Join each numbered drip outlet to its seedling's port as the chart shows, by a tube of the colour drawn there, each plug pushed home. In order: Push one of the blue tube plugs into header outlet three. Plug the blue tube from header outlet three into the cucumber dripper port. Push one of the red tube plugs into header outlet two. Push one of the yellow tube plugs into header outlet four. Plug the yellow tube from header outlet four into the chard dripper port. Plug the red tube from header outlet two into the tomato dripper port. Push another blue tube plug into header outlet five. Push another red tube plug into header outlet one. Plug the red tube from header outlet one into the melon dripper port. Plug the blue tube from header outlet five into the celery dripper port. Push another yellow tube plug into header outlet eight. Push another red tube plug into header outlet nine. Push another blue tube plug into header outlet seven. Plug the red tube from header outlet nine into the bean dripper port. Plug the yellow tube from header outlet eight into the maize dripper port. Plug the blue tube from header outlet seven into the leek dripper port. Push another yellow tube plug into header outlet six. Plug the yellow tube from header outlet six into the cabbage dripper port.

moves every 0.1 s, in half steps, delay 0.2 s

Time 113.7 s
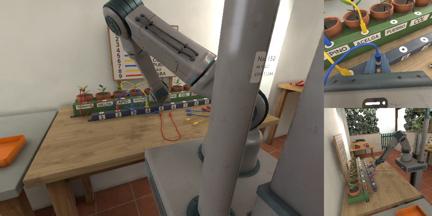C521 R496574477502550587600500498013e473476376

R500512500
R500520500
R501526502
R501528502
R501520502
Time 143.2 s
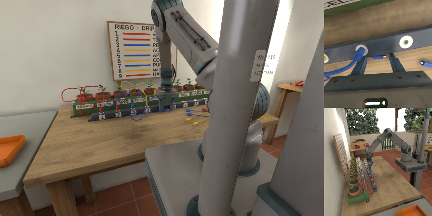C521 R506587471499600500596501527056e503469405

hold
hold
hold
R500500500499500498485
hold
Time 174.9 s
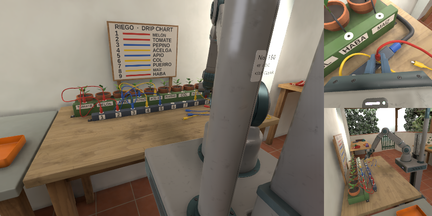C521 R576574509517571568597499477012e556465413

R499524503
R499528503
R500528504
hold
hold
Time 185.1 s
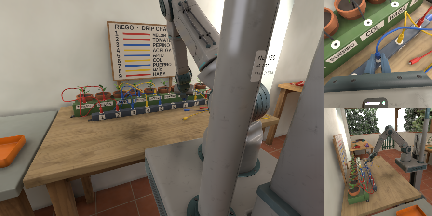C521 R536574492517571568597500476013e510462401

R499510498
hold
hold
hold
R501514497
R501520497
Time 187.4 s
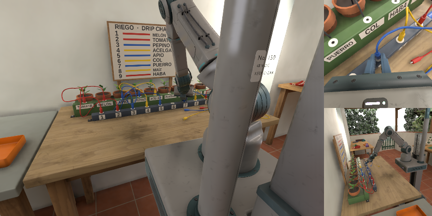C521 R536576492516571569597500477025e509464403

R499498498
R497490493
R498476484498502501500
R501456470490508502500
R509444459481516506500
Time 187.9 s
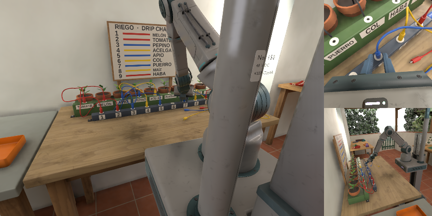C521 R536575491516571569597500477025e509463402

R526446457468526511500
R544458460456534518500
R557476470449540523500
R563490479450542527500e551506535
R564498483452542530500e554520554
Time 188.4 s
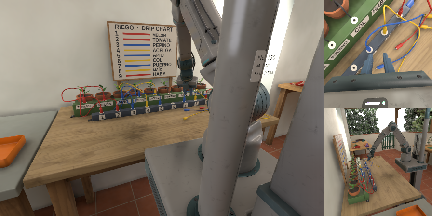C521 R542563481520588544590501457025e515453392

R565500484454540536500e563528561
R568500486457540539500e573534563
R566502486460542540500
R565502484463542543500
R565504484469540545500
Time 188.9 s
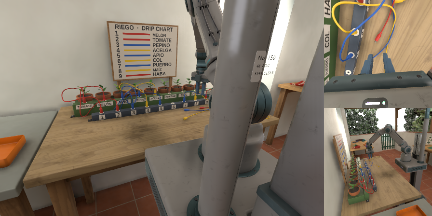C521 R560562477495600497565501424025e534460408

R565512484473540550500
R563524485475542551500
R551544488478542552500
R537556491484538550500
R520550496489530541500
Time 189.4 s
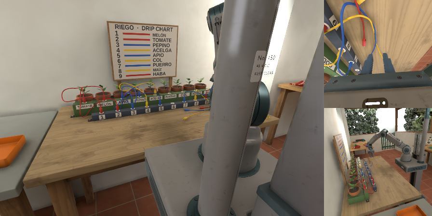C521 R576567473450585484533501406025e560475420

R508532499494522528500
R500516500497512514500
R500506500500504504500
R500500500
hold
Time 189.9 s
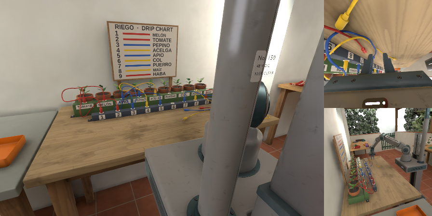C521 R579575473430571489516501401025e572485423

hold
hold
R483508511
R464518523
R451526533500502500500
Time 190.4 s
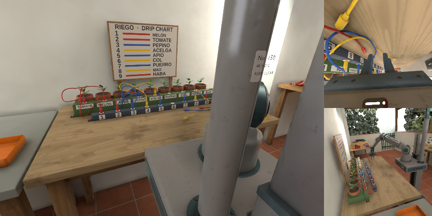C521 R578575473430571489516501401025e572485423

R449528534
R451528533500502500500
R454530530500502500500
R468528522
R483526511
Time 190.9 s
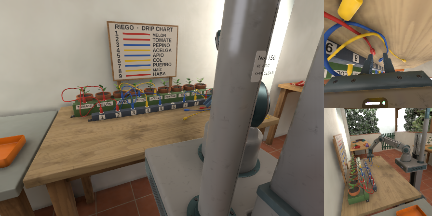C521 R565583482430570490515501401025e567490428

R493518505
R498512501
R500506500
hold
hold
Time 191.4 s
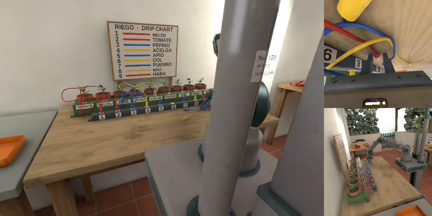C521 R563586483430570490515501401025e566493429

hold
hold
hold
hold
hold
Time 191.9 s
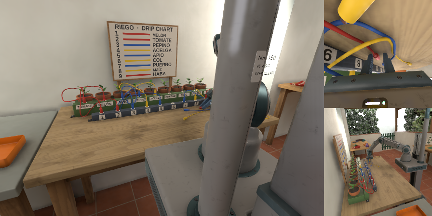C521 R563586483429570490515501401025e566493429

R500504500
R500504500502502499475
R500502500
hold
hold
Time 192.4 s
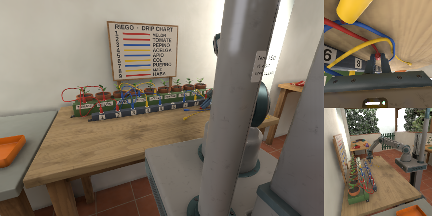C521 R563586483429570491514501401013e566492429

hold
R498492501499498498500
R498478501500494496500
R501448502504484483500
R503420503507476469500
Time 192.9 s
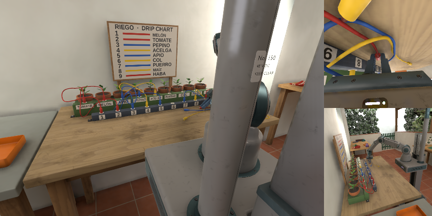C521 R563584483431571490516501401013e565491428

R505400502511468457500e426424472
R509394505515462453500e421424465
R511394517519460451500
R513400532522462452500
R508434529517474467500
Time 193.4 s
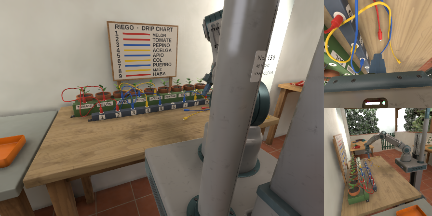C521 R564563484460590484540502408000e553477423

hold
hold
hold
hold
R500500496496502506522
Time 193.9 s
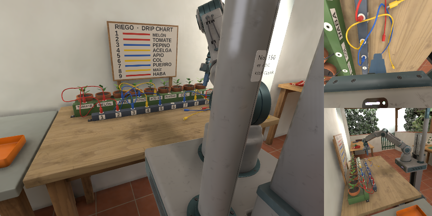C521 R566552489480597489554501416000e544469418

R501500493492504512500
R501500493489506515500
R498500490488506518500
R498500490489506520500
R502500488489506520500
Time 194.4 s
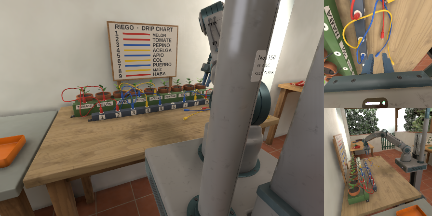C521 R565552487469594483550500414022e549472420

R502500488489506520500
R500502489490506519500
R501504491490506519500
R500512489490506519500
R501534491491506521500
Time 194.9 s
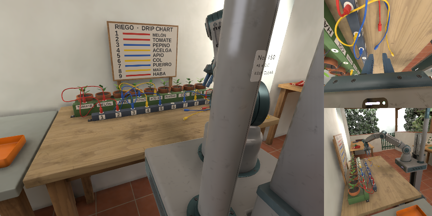C521 R566552484453585476546501411022e556477422

R500558489491506521500
R500588489490506519500
R501606491490506517500
R498610494494504513500
R501602497499502507500
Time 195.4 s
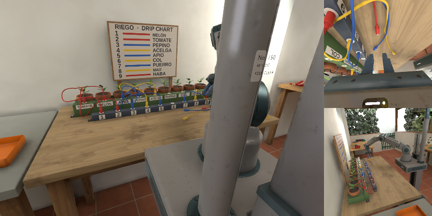C521 R566566482439574473541500409022e562485426

R499574498
R500546500
R500520500
hold
hold
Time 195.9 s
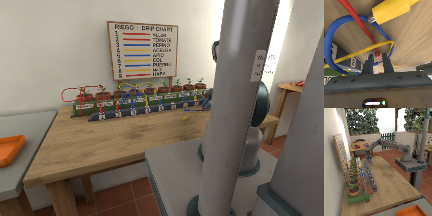C521 R566586481435571472540501408022e567500431

hold
hold
hold
hold
R500502500500500500478
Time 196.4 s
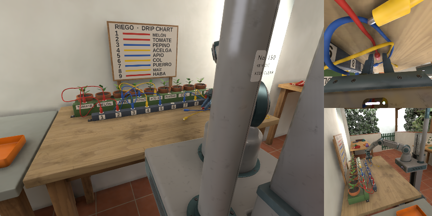C521 R566586481435571472540501408022e567500431

hold
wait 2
R500500500
R500488500
R498470501502498495500
R498442501508490484500e463446489
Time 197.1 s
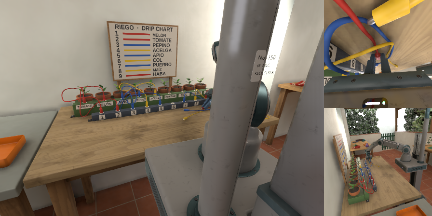C521 R566586481435571472540501408012e567499431

R499418503514480471500
R500400504519474462500
R503392507526470457500
R504392520529470456500
R504396537532470457500
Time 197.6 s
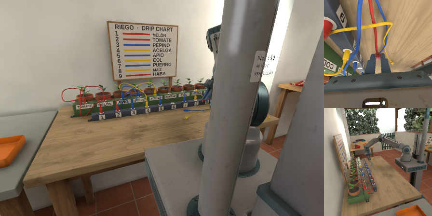C521 R566567482456586474553501415012e553479424

R503410559533470459500
R503422576536470462500
R498440591539468463500
R495456599540468466500
R489484606543470467500
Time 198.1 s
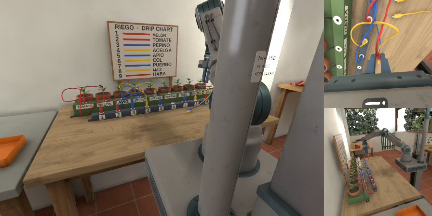C521 R566545494492599493572501431012e542468417

R483510606546470470500
R478540600547470472500
R478562584549470476500e463512504
R485580558550468480500
R492584529549470482500
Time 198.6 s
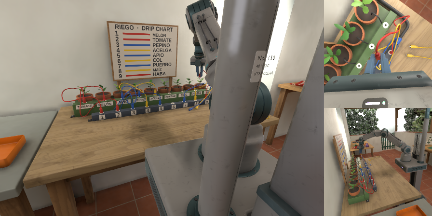C521 R563543520517593532588500453012e533470417

R500566504540478486500
R501544493527484491500
R501522493514492497500
hold
hold
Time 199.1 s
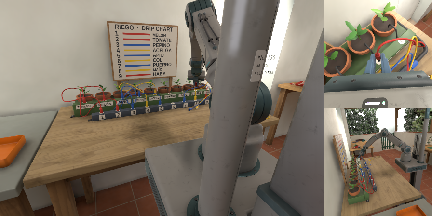C521 R561559527518572567597500474012e534468416

R500502500500500500500
hold
hold
hold
hold
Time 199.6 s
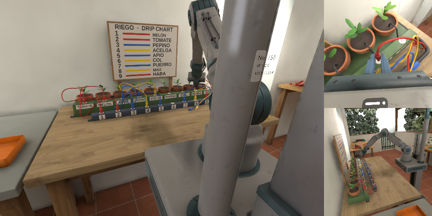C521 R561560527517570569597500475012e536468416

hold
R499510498
R499518498
R500522500
R500518500
hold
R500504500
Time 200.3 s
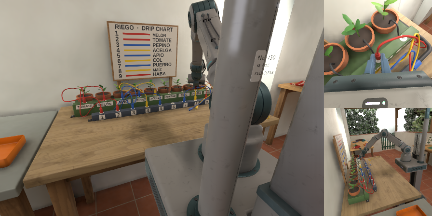C521 R561564527517570569597500475012e536470418

hold
hold
R500510500
R501520502
R501524502
R502526504
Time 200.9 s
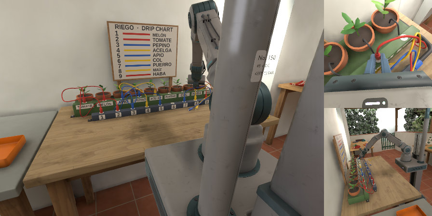C521 R561565527517570569597500475012e536470418

R502526504
hold
hold
hold
R500506500
R499496498
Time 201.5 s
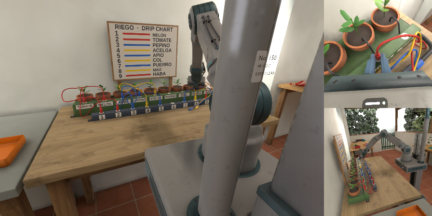C521 R561566527518569570597500475012e537471419

R499494498
hold
hold
R499498498
hold
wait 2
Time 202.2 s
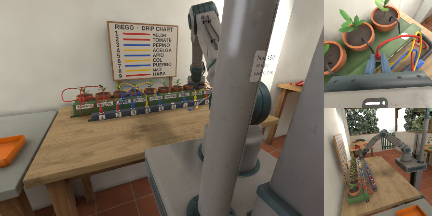C521 R561566527517570569597500475012e536471418

R500500500
hold
hold
hold
R500500500500500500510
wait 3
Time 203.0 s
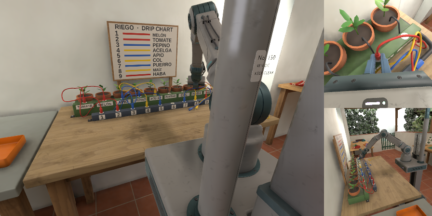C521 R561566527517570569597500475017e536471418

R499496498
R498484490
R496468480498500501500
R493448462489504505500
R491438441477510507500
R493432419461518511500
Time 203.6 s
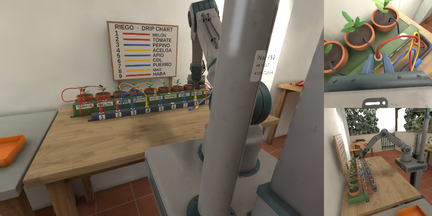C521 R561562524517571568597500475022e535466414

R496440400447524517500
R504460397442526521500
R506484403441528526500
R506508409442528528500
R507528411444526531500
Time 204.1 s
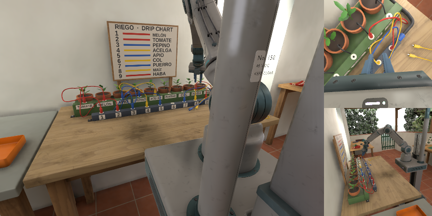C521 R560549504515592537592501461022e529458405

R508552413445526535500
R507568417446526537500
R505574433449526538500
R504570451453526538500
R504554472463520532500
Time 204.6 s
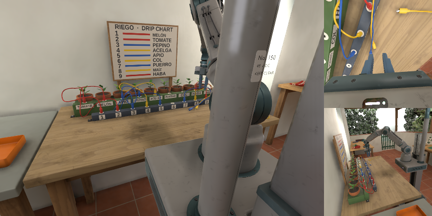C521 R561559480487598484578501438022e540467416

R502534488477514522500
R498514496488506513500
R499504498496502506500
R500500500
hold
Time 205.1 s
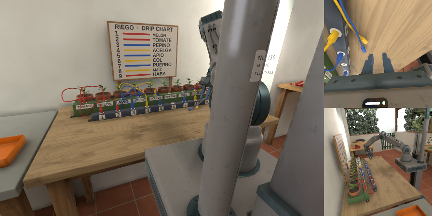C521 R562569475464587466570501428022e549478424

R496502500
R479510502498502501500
R458520504496504502500
R446530505497504503500
R443538504499504503500
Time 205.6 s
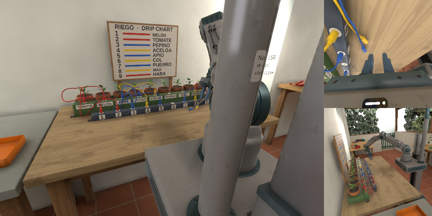C521 R560570475463586465569501428022e549479424

R443542504499504503500
R446542505497504503500
R465540504
R484536502
R494528500
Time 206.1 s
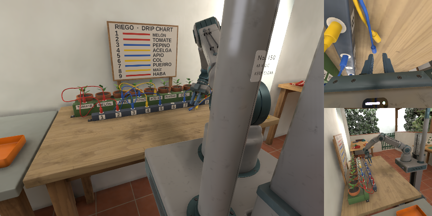C521 R545581476459584464566500425022e543484427

R497516499
R500506500
hold
hold
hold
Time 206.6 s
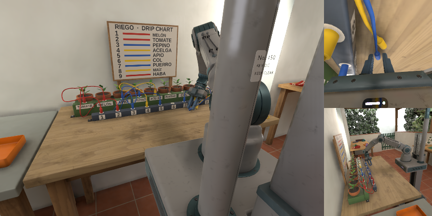C521 R543586476459584465566501425022e543486428

R499500498500502500478
hold
R500500500500500500500
hold
R502494499500498500500
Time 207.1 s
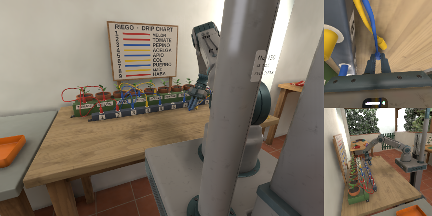C521 R543586476459584465566501425012e543486428

R507474495498494501500
R518458491499488503500
R536458481497474503500
R553470470493462505500e512504502
R563488464491456506500
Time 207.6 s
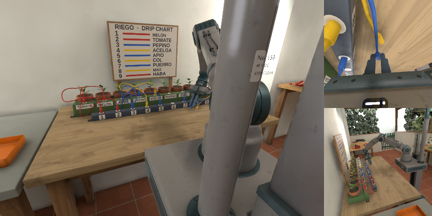C521 R546580475461584462570501429012e543484427

R569498461490454506500
R570500461489452505500
R569502463491452504500
R565512463490454502500
R557524466490458502500
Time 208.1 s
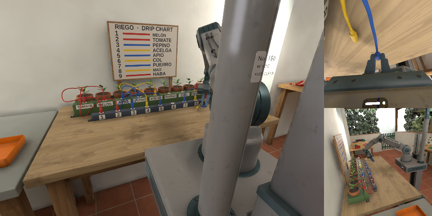C521 R563578465476578442593501463012e548487428

R540538477494470500500
R524542486497482499514
R510528494
hold
R500500500500500500500
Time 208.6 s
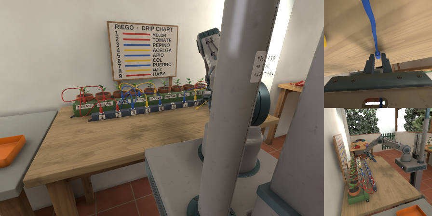C521 R574585459493575434599500489026e549491431

hold
hold
R500498500
R500486500
R500468500500500500497
R498448501
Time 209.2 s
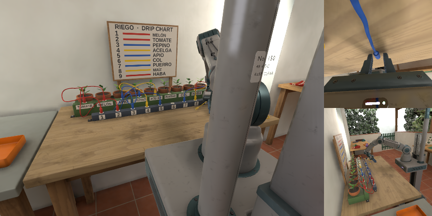C521 R574585459493575434599500490026e549492431

R498438505500506500500
R495446524502522499500
R493462546504538498500
R489472574508548499500
R484478588514550497500
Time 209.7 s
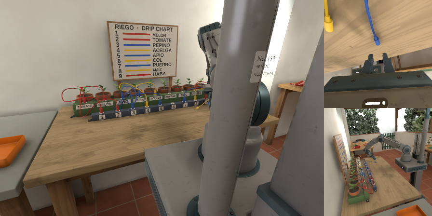C521 R574574461489575435599500483023e550486428

R484486582519544492500
R487498564521536489500
R493504535519522488500
R497506514513512490500
R499504503509504494500
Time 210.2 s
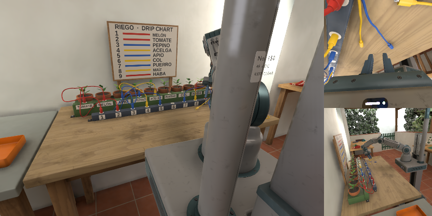C521 R570569480471583453585500447023e556491430

hold
R500500500
hold
R496500502500502500503
R482502499500512500500
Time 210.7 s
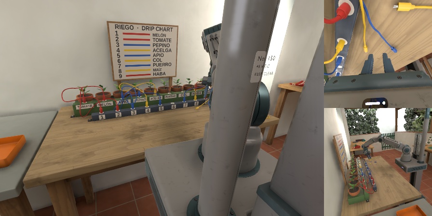C521 R570570482472588461582500443023e554488429

R467504498500522500500
R455514497500532500500
R453526495500536500500e474482493
R453540495500534500500
R455548497502532499500
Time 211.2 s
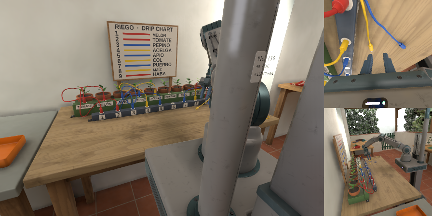C521 R563572481466588466571500429026e552485428

R469550498502522499500
R484544498500512500500
R493534499
R498522501500502500500
R500510500
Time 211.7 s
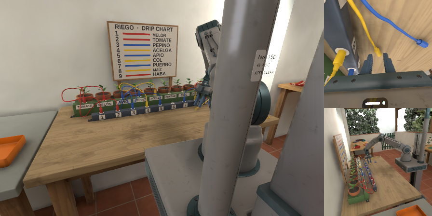C521 R554584481460588474555500416026e547485428

hold
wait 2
R500500500
R500504500500500500474
hold
hold
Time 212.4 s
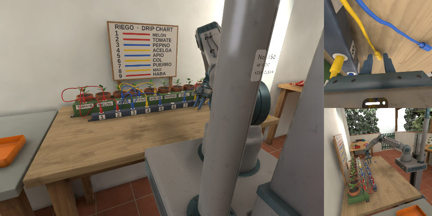C521 R554586481460588474555500416026e547486428

hold
R500498500
R496488500
R496470500503498497500
R506442500510492487500
R524418501515486479500
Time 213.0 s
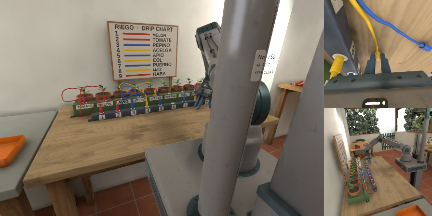C521 R554585481460588474555500416013e547486428

R550410501521482472500
R572414503524480469500
R587418512528478467500
R590422526530476466500
R586428543530478468500
